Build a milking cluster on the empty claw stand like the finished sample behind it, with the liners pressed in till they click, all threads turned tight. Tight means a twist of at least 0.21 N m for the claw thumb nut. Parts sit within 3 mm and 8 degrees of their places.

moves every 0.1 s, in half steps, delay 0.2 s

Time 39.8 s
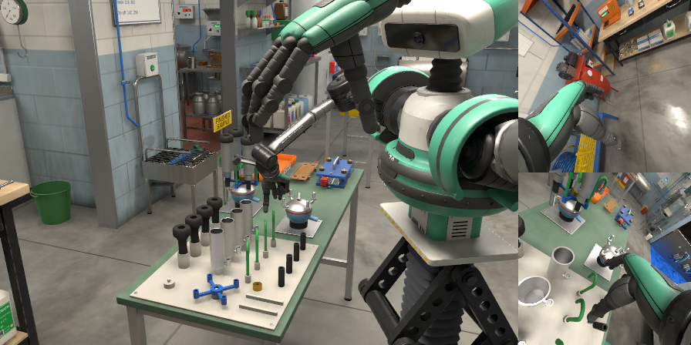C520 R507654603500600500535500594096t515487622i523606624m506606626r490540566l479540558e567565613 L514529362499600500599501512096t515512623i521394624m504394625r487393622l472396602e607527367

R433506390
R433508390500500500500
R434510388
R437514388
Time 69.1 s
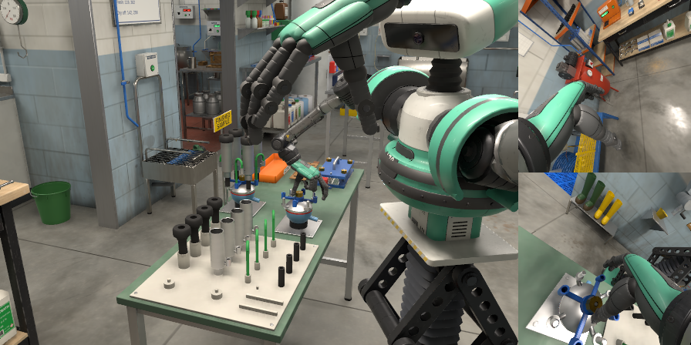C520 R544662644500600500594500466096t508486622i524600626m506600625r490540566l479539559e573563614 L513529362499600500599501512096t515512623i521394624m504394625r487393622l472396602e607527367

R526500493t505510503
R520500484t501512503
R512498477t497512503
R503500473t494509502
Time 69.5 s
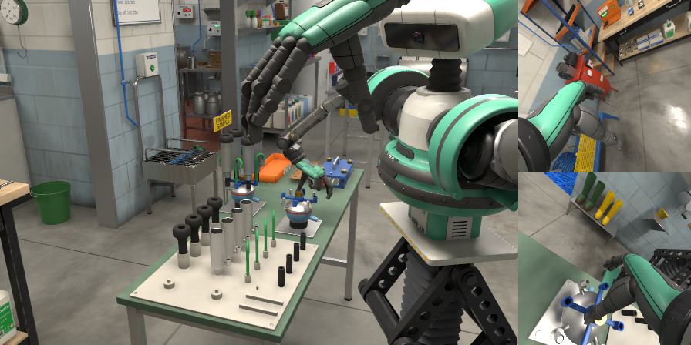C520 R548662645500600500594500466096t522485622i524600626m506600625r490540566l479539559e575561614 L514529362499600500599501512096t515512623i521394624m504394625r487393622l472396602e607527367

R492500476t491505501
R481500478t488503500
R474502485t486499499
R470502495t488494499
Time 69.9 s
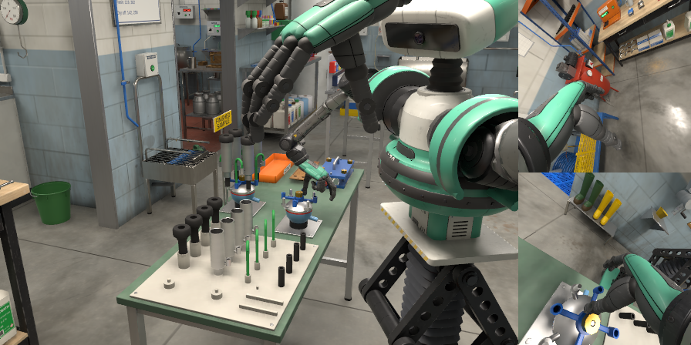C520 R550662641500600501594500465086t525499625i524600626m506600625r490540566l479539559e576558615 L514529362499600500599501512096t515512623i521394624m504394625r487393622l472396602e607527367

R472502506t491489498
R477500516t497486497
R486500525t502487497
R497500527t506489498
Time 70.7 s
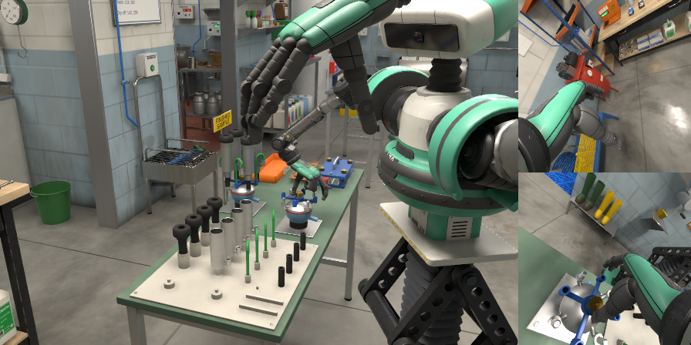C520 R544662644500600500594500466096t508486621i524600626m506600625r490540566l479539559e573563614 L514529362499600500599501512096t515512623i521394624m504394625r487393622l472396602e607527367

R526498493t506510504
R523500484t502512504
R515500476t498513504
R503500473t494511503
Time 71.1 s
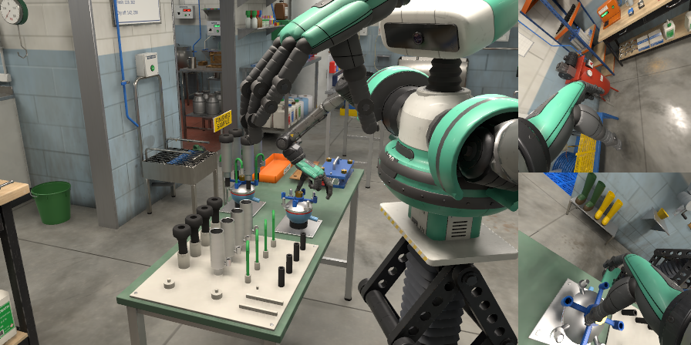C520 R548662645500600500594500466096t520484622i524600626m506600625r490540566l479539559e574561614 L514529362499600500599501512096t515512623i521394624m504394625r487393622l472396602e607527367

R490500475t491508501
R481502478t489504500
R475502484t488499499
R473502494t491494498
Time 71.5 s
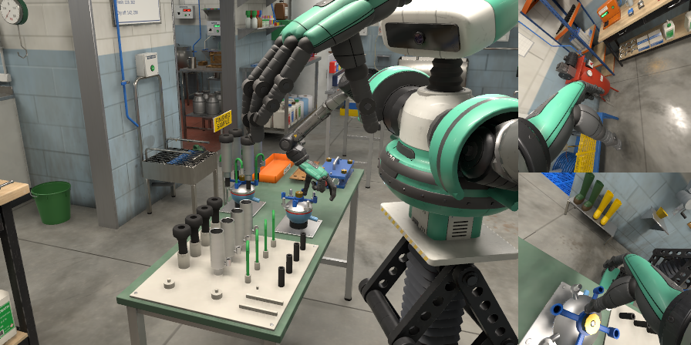C520 R550662641500600501594500465086t523500626i524600626m506600625r490540566l479539559e576558615 L514529362499600500599501512096t515512623i521394624m504394625r487393622l472396602e607527367

R472500506t492489497
R476500515t496486497
R485500524t502485497
R497500527t506487498
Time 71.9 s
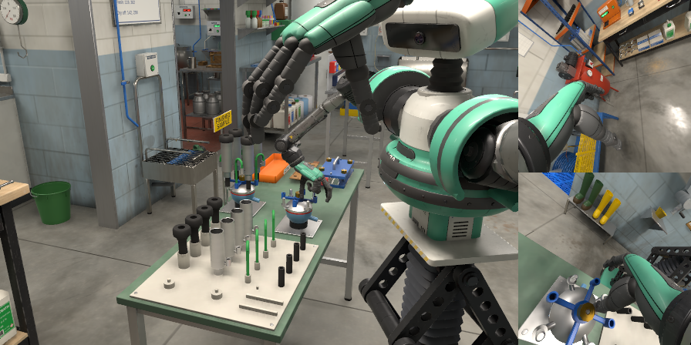C520 R546662639500600500594500466081t509504625i524600626m506600625r490540566l479539559e574561614 L514529362499600500599501512096t515512623i521394624m504394625r487393622l472396602e607527367

R509498527t509491499
R516498523t510496500
R523500512t510502502
R525500502t507506502
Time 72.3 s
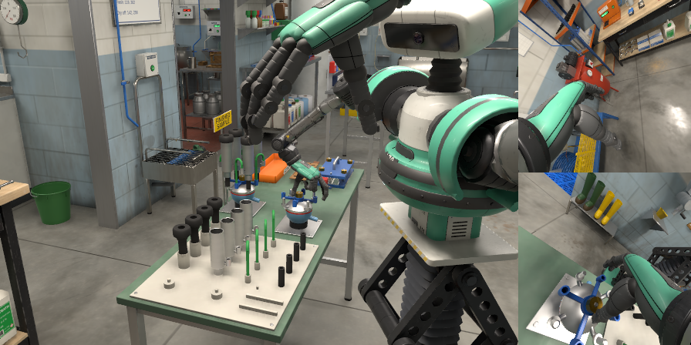C520 R544662644500600500594500466096t508486621i524600626m506600625r490540566l479539559e573563614 L513529362499600500599501512096t515512623i521394624m504394625r487393622l472396602e607527367

R524500492t504509503
R521500483t500510503
R511498476t497509503
R500498474t494508502e512492503
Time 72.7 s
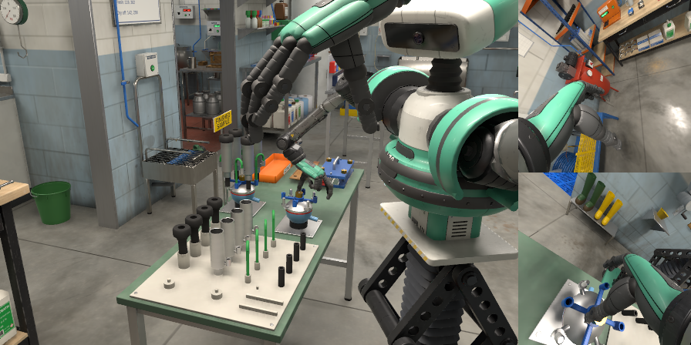C520 R548662645500600500594500466096t521487623i524600626m506600625r490540566l479539559e574561614 L514529362499600500599501512096t515512623i521394624m504394625r487393622l472396602e607527367

R490500475t490506501e508502503
R481500478t487503500
R474502485t486498499
R470502495t490494498
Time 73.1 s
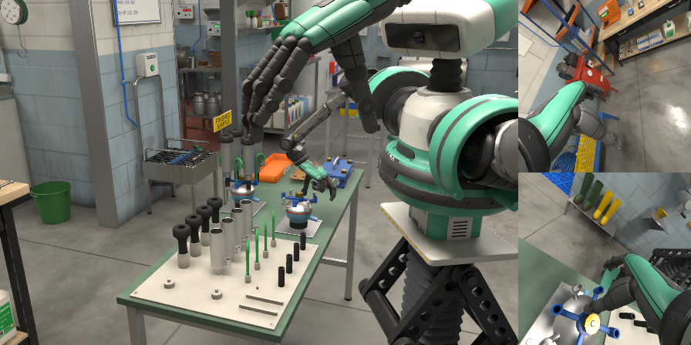C520 R550662641500600500594500465086t524499626i524600626m506600625r490540566l479539559e577559615 L514529362499600500599501512096t515512623i521394624m504394625r487393622l472396602e607527367

R469502504t492489497
R474500514t496485497
R475500520t502486497
R471500519t506489498
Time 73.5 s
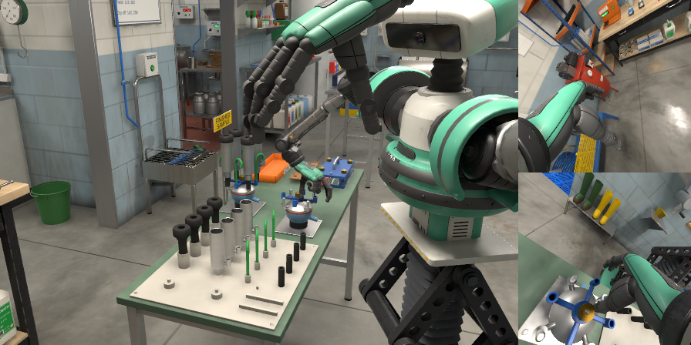C520 R546662639500600500594500466082t508503625i524600626m506600625r490540566l479539559e575561614 L514529362499600500599501512096t515512623i521394624m504394625r487393622l472396602e607527367

R475500513t507495499
Rt505502501
Rt503504502
Rt502504502
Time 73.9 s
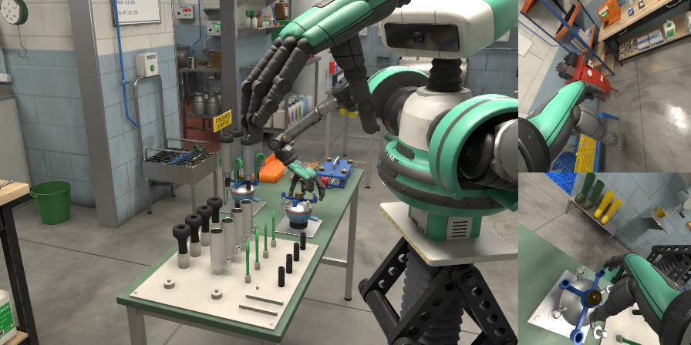C520 R540662643500600500594500466096t512488623i524600626m506600625r490540566l479539559e571565614 L514529362499600500599501512096t515512623i521394624m504394625r487393622l472396602e607527367

Rt501503501
R506500502
R516498505
R524498511
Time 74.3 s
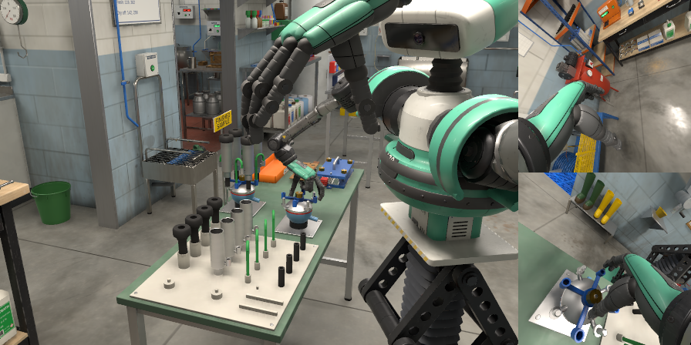C520 R540662643500600500594500466093t515492624i524600626m506600625r490540566l479539559e571565614 L514529362499600500599501512096t515512623i521394624m504394625r487393622l472396602e607527367

R527498513
R528498511
R529500507t502506502
R530500498t502509503
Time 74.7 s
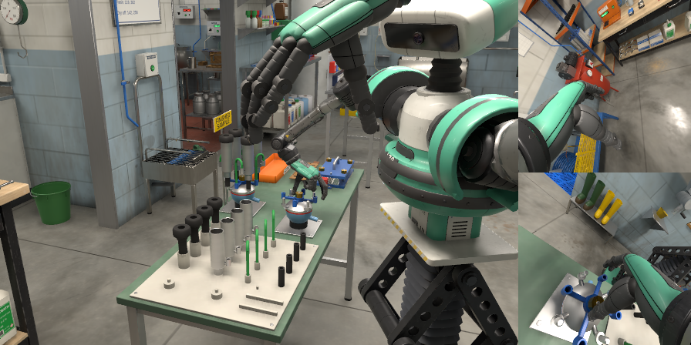C520 R544662645500600500594500466096t514488623i524600626m506600625r490540566l479539559e573563614 L514529362499600500599501512096t515512623i521394624m504394625r487393622l472396602e607527367

R528500487t500512503
R529500485t497513503
R531498489t494511502
R523498494t494506500
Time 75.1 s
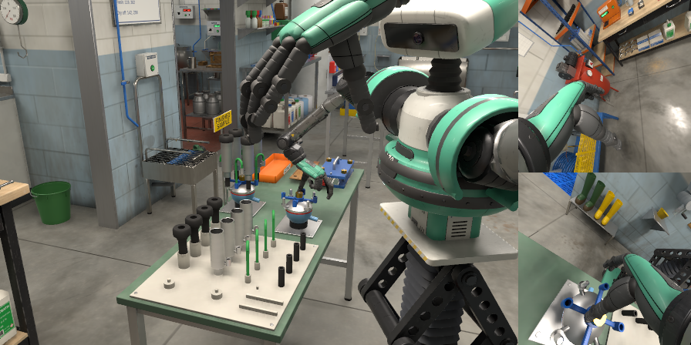C520 R549662645500600500594500465096t521489624i524600626m506600625r490540566l479539559e575561614 L514529362499600500599501512096t515512623i521394624m504394625r487393622l472396602e607527367

R511498498500500500500t498498500
Rt500494499
hold
hold
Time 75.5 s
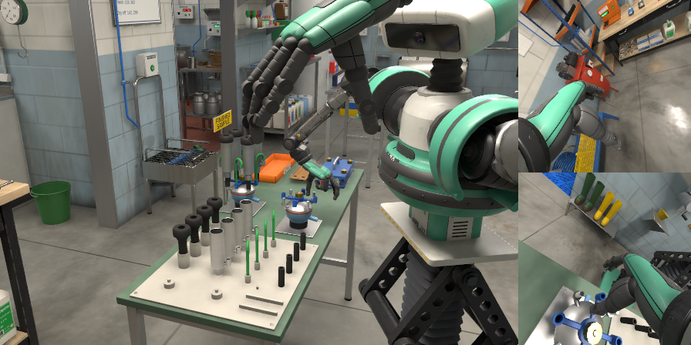C520 R553662643500600500594500466087t514499625i524600626m506600625r490540566l479539559e578558615 L514529362499600500599501512096t515512623i521394624m504394625r487393622l472396602e607527367

R500492500t501504500i500495500m500494500
R500482500t500510500i500489500m500489500
R490472501500484500500t500511500i500489500m500488500
R475468503500458500500t500510500i500490500m500488500
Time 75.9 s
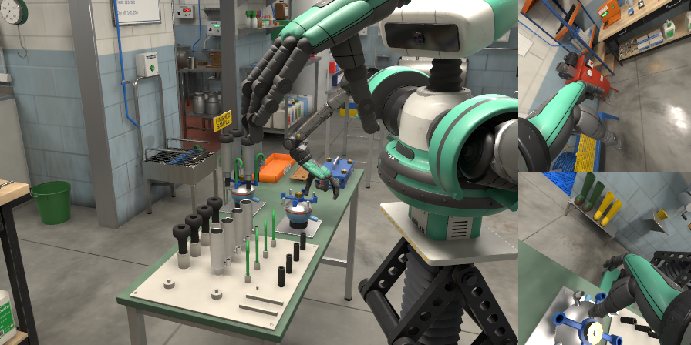C520 R553662644500600500594500466089t515495625i524598626m506599625r490540566l479539559e578557615 L514529362499600500599501512096t515512623i521394624m504394625r487393622l472396602e607527367

R458476506500432500500t500510500i500490500m500488500
R446490510500412500500t500510500i500490500m500488500
R443500511498406499500t500509500i500489500m500489500
R446500510500410500500t500509500i500495500m500495500
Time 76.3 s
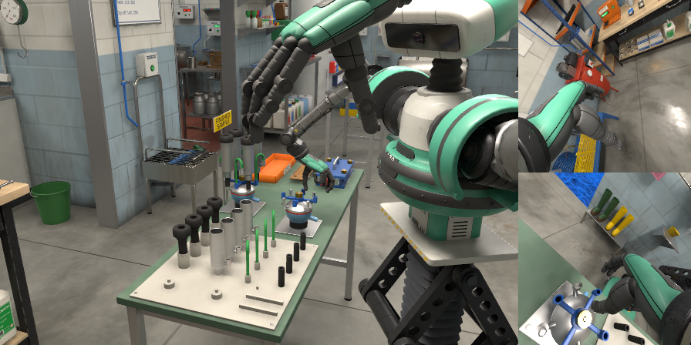C520 R549656644500600500600500492059t515509625i524584626m506583626r490540566l479539559e579554615 L514529362499600500599501512096t515512623i521394624m504394625r487393622l472396602e607527367

R451500509500422500500t500499500m500499500
R460500507500434500500t500504499i500496499m500496499r500500499
R473508504500456500500t500502500i500497500m500498500r500499500
R489520502500480500500t500505499i500497499m500498499r500500499
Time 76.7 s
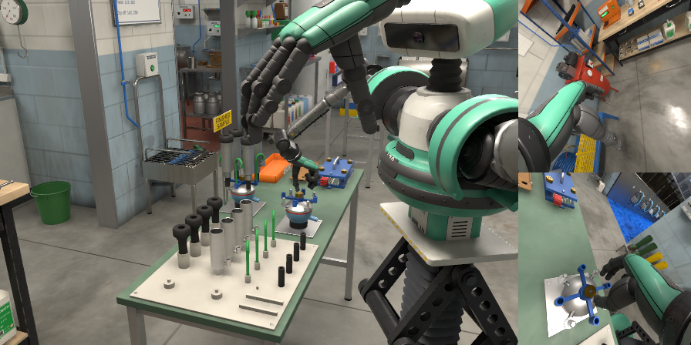C520 R538655647500600500585500553041t515518625i524575626m506573626r490540566l479539559e579554615 L514529362499600500599501512096t515512623i521394624m504394625r487393622l472396602e607527367

R498526499t501511498i499495499m500496499r500501498l500500498
R500524500t500501500i500501500m500501500r500501500l500500501
R502518501i500502501r500500501l500500501
R500512500
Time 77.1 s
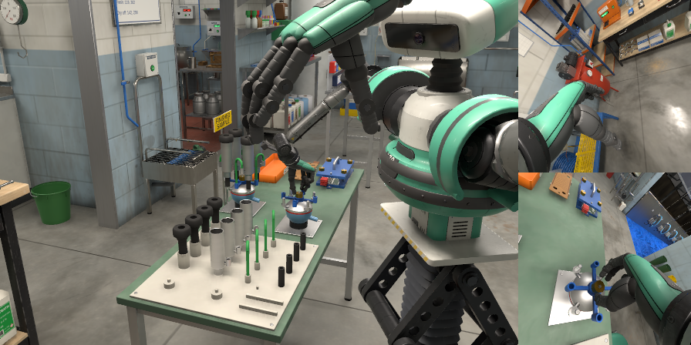C520 R534659647500600500572500569031t515524624i523570625m506570624r490540565l479539559e577555615 L514529362499600500599501512096t515512623i521394624m504394625r487393622l472396602e607527367

R500506500
hold
hold
Rt500501500i500498500
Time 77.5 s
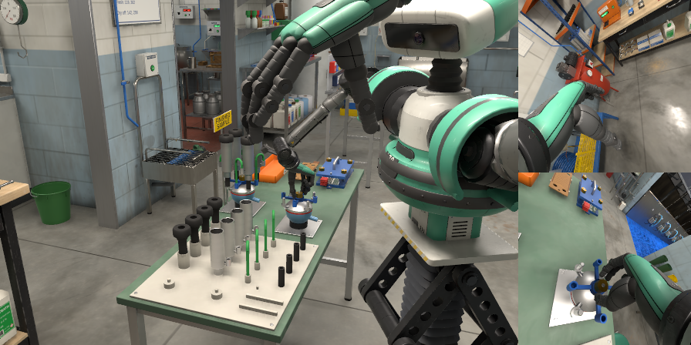C520 R534662647500600500572500569035t515522624i524572626m506572625r490540566l478539560e576557614 L514529362499600500599501512096t515512623i521394624m504394625r487393622l472396602e607527367

Rt500505500i500494500m500496500
R500498500i500494500
Rt500505500i500494500m500496500
Rt500504500i500494500m500496500
Rt500499500i500494500m500496500
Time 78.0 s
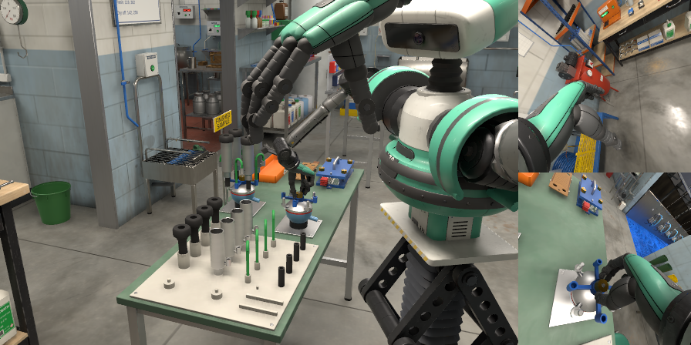C520 R534662647500600500572500569027t515525624i524567626m506569625r490540566l478539560e576557614 L514529362499600500599501512096t515512623i521394624m504394625r487393622l472396602e607527367

Ri500499499m500496500
Rm500495500
Rt500502500i500497499m500501500
Rt501511498i499492499m500497499r500500499l501500499
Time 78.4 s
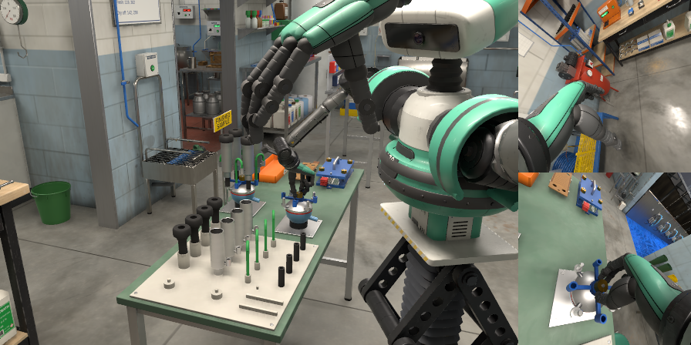C520 R534662647500600500572500569024t515525625i524563626m506564625r490540566l478539560e576557614 L514529362499600500599501512096t515512623i521394624m504394625r487393622l472396602e607527367

Rt502519495i498489497m500493496r500500497l501500497
Rt502520494i498488496m499491496
Rt501515496i498490497m499493497r500500497l501500497
Rr500500497
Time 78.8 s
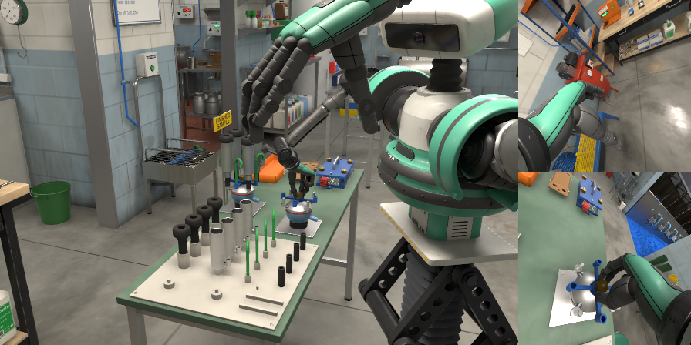C520 R534662647500600500572500569021t515527624i524563626m506563625r490540565l479539558e576557614 L514529362499600500599501512096t515512623i521394624m504394625r487393622l472396602e607527367

R501498498l501501498
Rr500500497l500500498
hold
R501500498500522500500t501517495i499488496m500493497r500501497l500500498
R501500498499556502500t501520494i498487496m500492497l500501498
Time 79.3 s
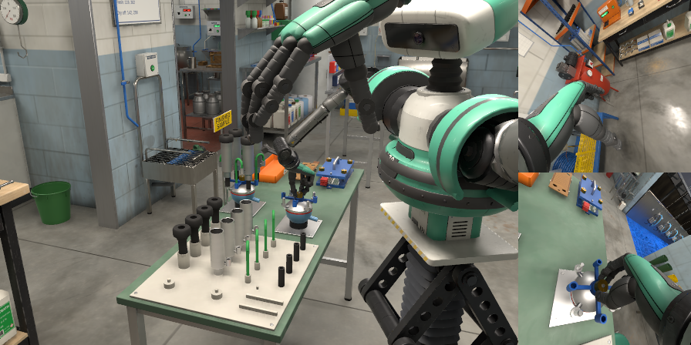C520 R534662647500600500572500569020t515527624i523563626m506563625r490540560l479540554e576557615 L514529362499600500599501512096t515512623i521394624m504394625r487393622l472396602e607527367

R501498498500580500500t501522492i498487495m500490496
R499498497500588500500t501515496i498490497m500494498r499501498l500501499
R499498497500590500500t502517495m500493497l500501499
R499498497499590502500t503520494i498489496m500491497r500501499
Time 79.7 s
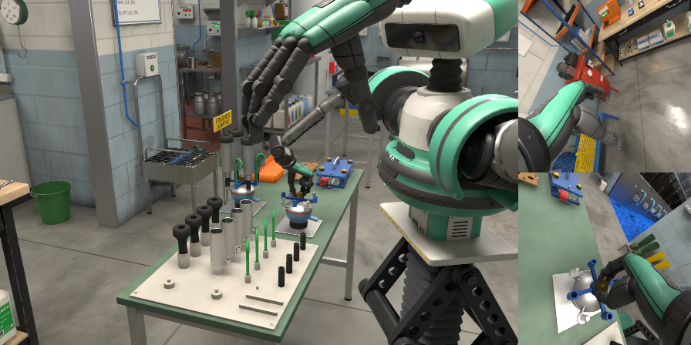C520 R534662647499600500591501541020t514528624i524561626m506563625r490541558l479540552e573561614 L514529362499600500599501512096t515512623i521394624m504394625r487393622l472396602e607527367

R499498497499588502500t503522493i498487495m500490496r500502499l500501499
R498498499500588500500m499490496
R498498499500588500500t504522493i497488496
R498498499499588502500
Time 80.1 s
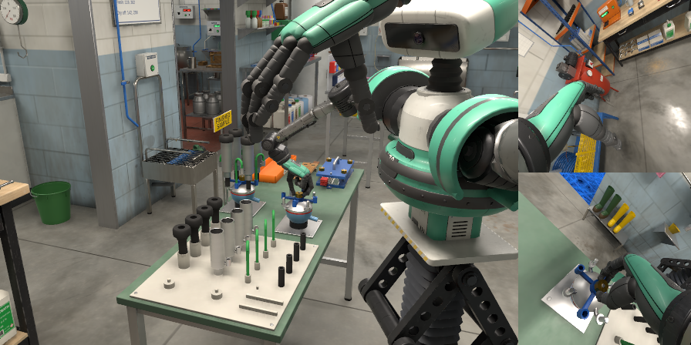C520 R534662647499600499597501477020t514528624i525561625m507564625r490542556l478541551e568569612 L514529362499600500599501512096t515512623i521394624m504394625r487393622l472396602e607527367

R498498499499588502500
R497498498499588502500t506514496i498491497m500493497
R497498498499566502500t507516495i497489496m500492497
R498498499500532500500t508519495i497488496m500491497
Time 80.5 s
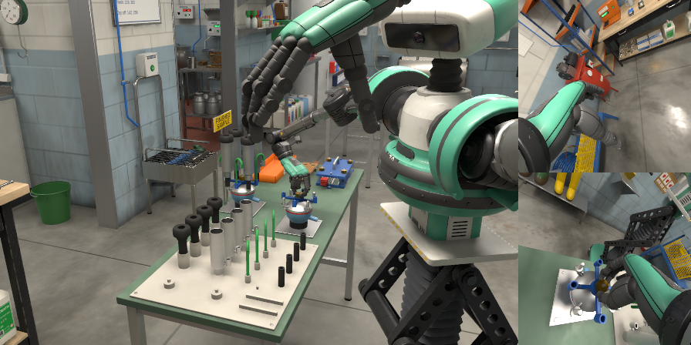C520 R534662647499600499564500423019t512529624i524561625m506564625r490543556l478542551e564576610 L514529362499600500599501512096t515512623i521394624m504394625r487393622l472396602e607527367

Rt508521493i497487495m500490496
R498500499500498500500
Rt509521493
hold
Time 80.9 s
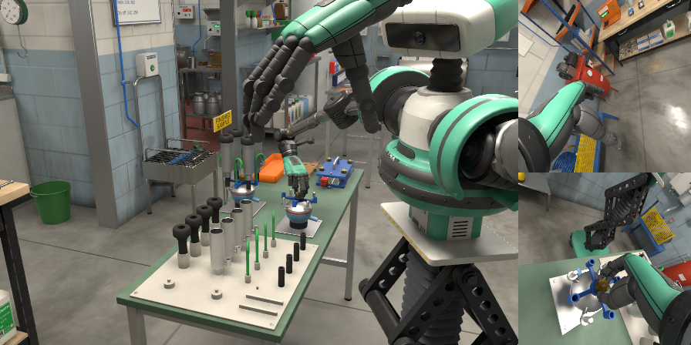C520 R534662647499600498538499407018t512529624i525561625m506563625r490543556l478542551e564578610 L514529362499600500599501512096t515512623i521394624m504394625r487393622l472396602e607527367

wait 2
R498498499t510527490i496484494m499488495r500500501l500500501
R498498499500500500500t512543477i494475488m499479489r500499501
R498498499500518500500t514553465i493469483m499473484l501500501
R498498499500536500500l501500500
R500498500502546501500r500501499
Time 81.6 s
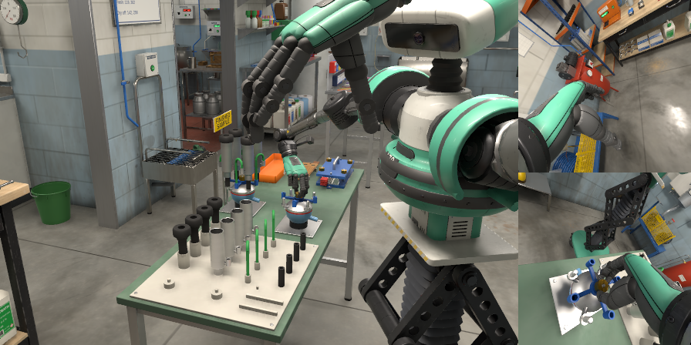C520 R534662647498600498538499408017t513529624i526560625m507563625r490543556l478542551e564578610 L514529362499600500599501512096t515512623i521394624m504394625r487393622l472396602e607527367

R498498499502548501500t515552465
R498498499502548501500i492469483
R497498498500548500500
R496498500500548500500t518552465
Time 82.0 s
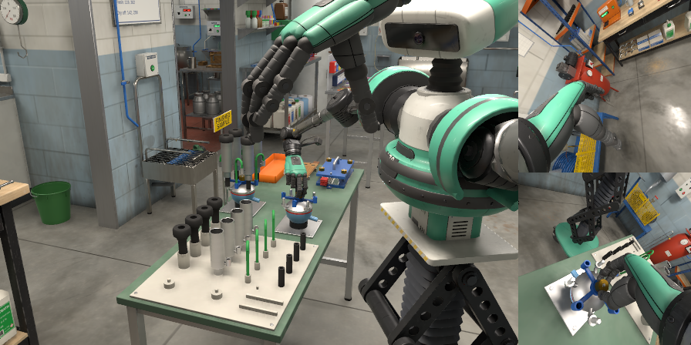C520 R534662647498600499510499400016t510530623i526559625m505563625r490543556l478542551e568576611 L514529362499600500599501512096t515512623i521394624m504394625r487393622l472396602e607527367

R497498501501546503500
R497498501501536503500t520552464i493470483
R497498501502526501500
R494498501502520501500
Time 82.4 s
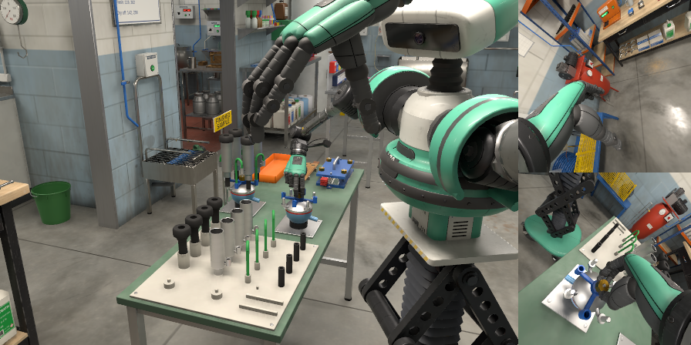C520 R535662647498600499477498403015t508531623i526558625m505563625r490543556l478542551e572570613 L514529362499600500599501512096t515512623i521394624m504394625r487393622l472396602e607527367

R498500499500498500500t522552463i493470482
hold
hold
hold
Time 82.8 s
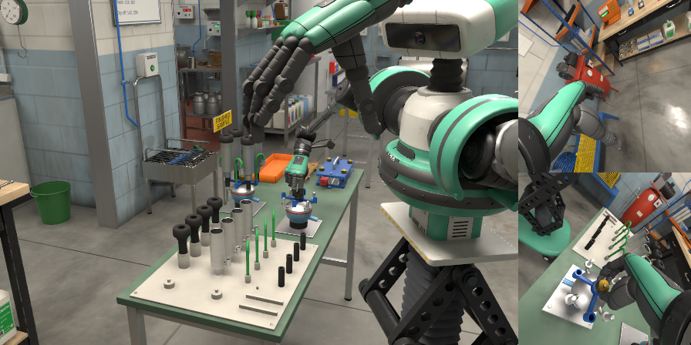C520 R535662647498600499466498406015t508530623i525558625m505563625r490543556l478542551e573567614 L514529362499600500599501512096t515512623i521394624m504394625r487393622l472396602e607527367

R500500500i493469481
hold
R500500500500510500500
R500500500500524500500
R500500500500532500500
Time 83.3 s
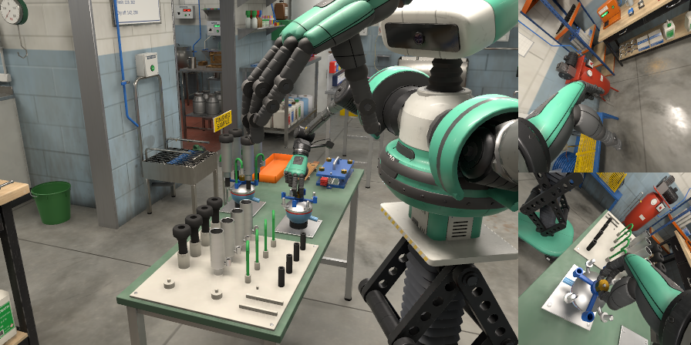C520 R535662647498600499469498405015t509530623i525558625m505563625r490543556l478542551e573568614 L514529362499600500599501512096t515512623i521394624m504394625r487393622l472396602e607527367

R500500500500532500500
R499500502501522498500
hold
hold
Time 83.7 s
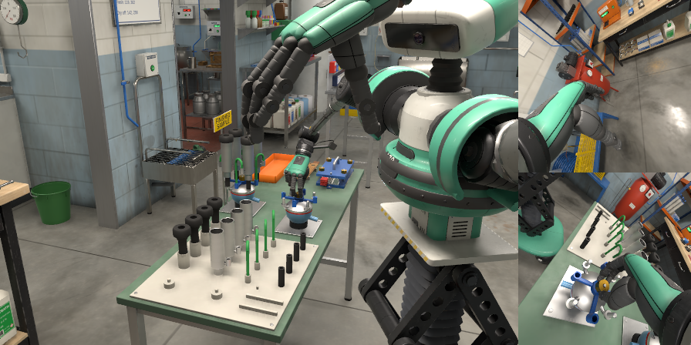C520 R535662647498600498452497412015t508530623i525558625m505563625r490543556l478542551e574563614 L514529362499600500599501512096t515512623i521394624m504394625r487393622l472396602e607527367

Rt520548472i494474486m500477487
Rt509519494i497490496m500490496
R499498502t500499500i500501500m500500501
Ri500501500m500501500
Rt501499500i500501500m500501500
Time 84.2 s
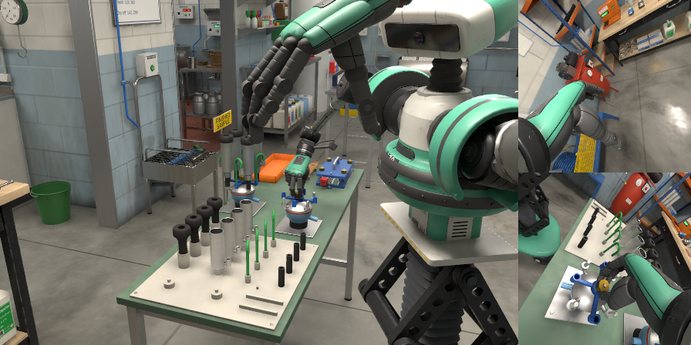C520 R535662647498600499449498414016t507530623i525558625m505564625r490543556l478542551e574562614 L514529362499600500599501512096t515512623i521394624m504394625r487393622l472396602e607527367

R499500502t501499499i500501499m500501499
Rt502495500i500505500m500504500r500499501l500500501
Rt505491501i499511500m501510500r500498503l501498503
Rt506494501i498512500m501508500r500497504l500499503
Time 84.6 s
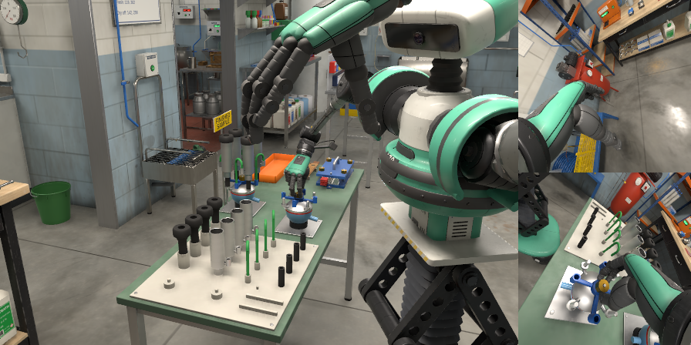C520 R535662647498600499448498414021t507528623i526561625m505566625r490543556l478542551e574562614 L514529362499600500599501512096t515512623i521394624m504394625r487393622l472396602e607527367

Rt505498501i498506500m501503500r500499506l500498505
Ri499501500m500498500
R500498500t502501501m500497500r500500502l500500503
R500494500r500500502l501500502
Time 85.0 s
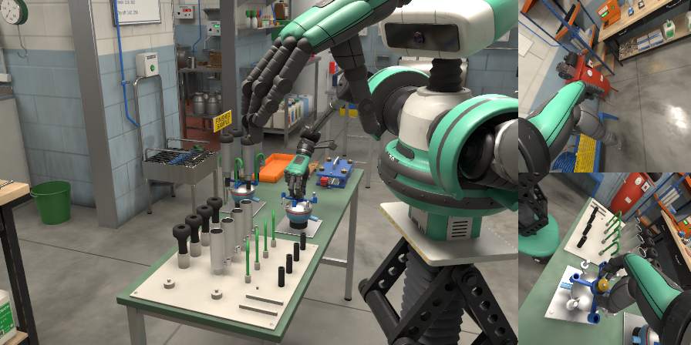C520 R534662647498600499448498414038t513521624i524573625m506575625r490540561l478540555e574562614 L514529362499600500599501512096t515512623i521394624m504394625r487393622l472396602e607527367

R500488500r500500502
R500480500r500500502
R500470500r500500502l500500501
R500464500
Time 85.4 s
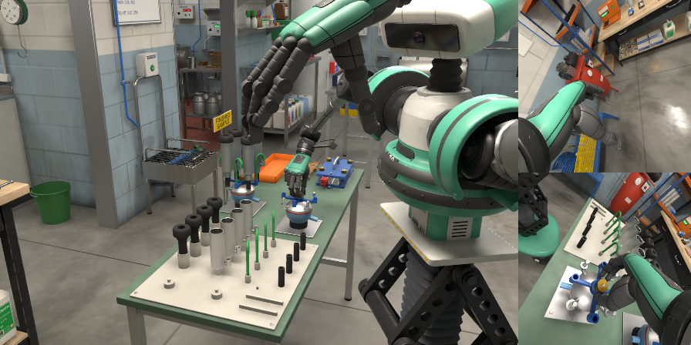C520 R534661647498600499448498414036t515522625i524572625m506572625r490541564l479539558e574561614 L514529362499600500599501512096t515512623i521394624m504394625r487393622l472396602e607527367

R500474500
hold
R501498498499500502500
hold
